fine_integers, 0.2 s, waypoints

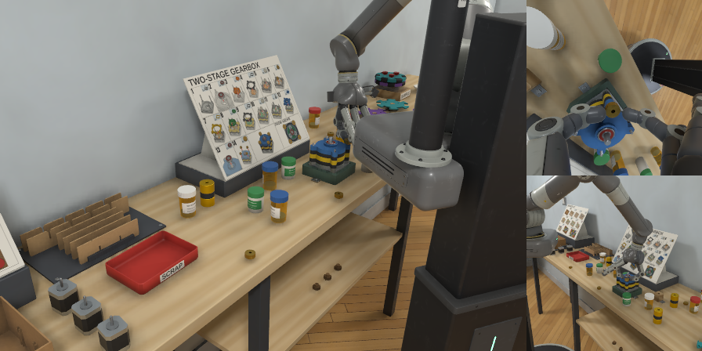R 540 -43 110, -24 1 -97, -97 6 24, 25, tips 0 -25 158, 30 124 157, 0 23 161, -30 118 163. Base. Camera -662 644 647, 85 -29 -44, -32 -95 1
53968,-4322,11038,20344,-21545,-2580,2470,0,-2500,15779,3034,12435,15707,0,2300,16065,-3034,11789,16288,0,0,0

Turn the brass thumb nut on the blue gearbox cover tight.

53957,-4325,11036,20341,-21547,-2583,1584,0,-2050,15779,3034,12445,15740,0,1750,15965,-3034,12423,15661,-2,1,1
